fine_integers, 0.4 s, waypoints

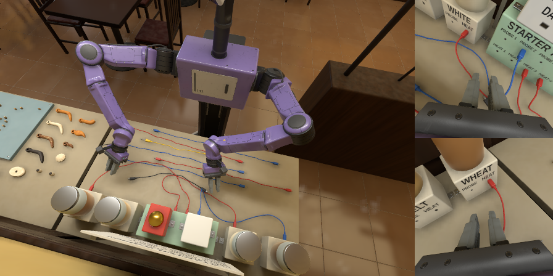R 543 -395 94, 65 -28 -71, -40 -92 0, 21. L 523 103 111, 68 21 -70, 38 -92 10, 21. Base. Camera 745 72 993, -47 -6 -88, -21 98 5
54305,-39539,9437,27134,-5619,11228,2088,52347,10333,11115,-27785,-6136,-11873,2089,0,0,0

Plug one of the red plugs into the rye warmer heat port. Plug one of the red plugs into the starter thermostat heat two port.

47303,-29694,8677,23971,-11032,9935,2088,44926,25298,10669,-24433,-12439,-11325,2036,-19,0,-2
